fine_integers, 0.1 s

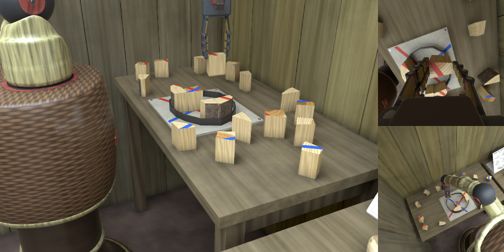R 555 269 185, 1 1 -100, 100 -5 1, 59. Base. Camera 258 -904 497, 15 88 -44, 98 -17 -1
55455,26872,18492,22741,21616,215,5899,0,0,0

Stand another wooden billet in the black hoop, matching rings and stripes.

54636,21771,18518,21372,22948,94,5428,12,4,1
